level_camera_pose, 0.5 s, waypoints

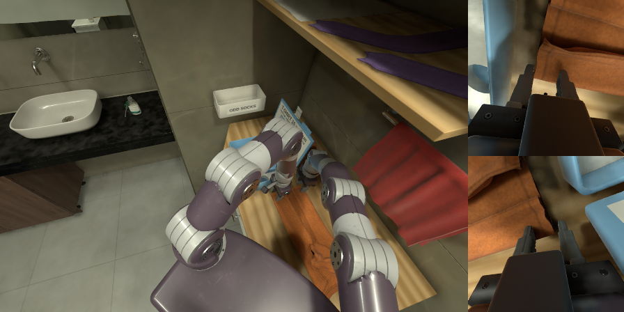R 329 824 454, 0 100 -1, -8 1 100, 38. L 200 822 408, 1 100 1, 34 0 -94, 38. Base. Head 35 52. Camera 1701, 0 79 61, 100 0 0
R582706363500600499492501600038 L550706352501600501534500406038 B500500500 E500500

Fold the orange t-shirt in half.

R582710363500600499492501600038 L550709352501600501534500406038
